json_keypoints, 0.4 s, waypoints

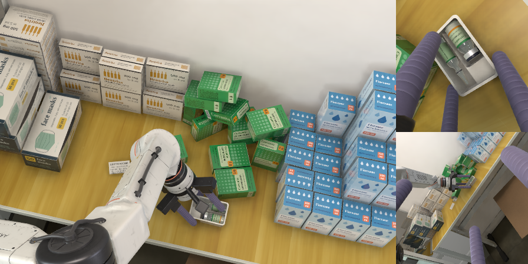R 554 -93 278, 33 94 -7, 94 -33 -10, 116. L 553 514 31, 52 -1 -86, -45 -86 -26, 71. Camera 537 -16 1234, -3 52 -85, 98 20 9
{"right": {"points": [514.5, -206.2, 286.5, 490.0, -70.5, 284.8, 617.5, -115.8, 271.4]}, "left": {"points": [491.2, 515.7, 134.1, 533.0, 475.2, 19.6, 573.5, 553.2, 43.0]}}

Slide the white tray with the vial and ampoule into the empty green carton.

{"right": {"points": [514.2, -206.2, 286.7, 489.8, -70.5, 284.9, 617.3, -115.8, 271.6]}, "left": {"points": [445.6, 521.3, 177.4, 490.1, 485.4, 63.4, 524.3, 561.7, 85.4]}}
